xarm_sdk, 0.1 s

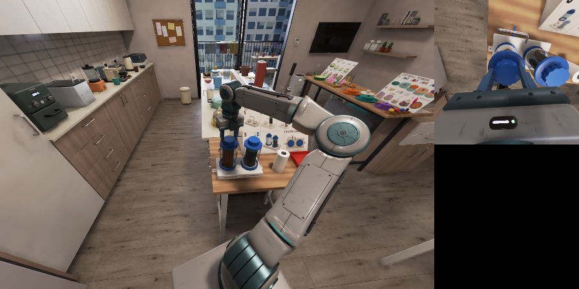R 480 -144 215, 0 -1 -100, -7 -100 1, 54. Base. Camera 3 117 622, 72 -30 -63, -39 -92 0
arm.set_servo_cartesian([479.9, -144.4, 214.5, 179.2, -0.3, -3.8])
arm.set_gripper_position(416)
base.move(0.0, 0.0, 0.0)

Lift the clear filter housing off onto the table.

arm.set_servo_cartesian([479.5, -144.2, 234.4, 179.2, -0.3, -4.1])
arm.set_gripper_position(342)
base.move(-0.1, 0.0, 0.0)
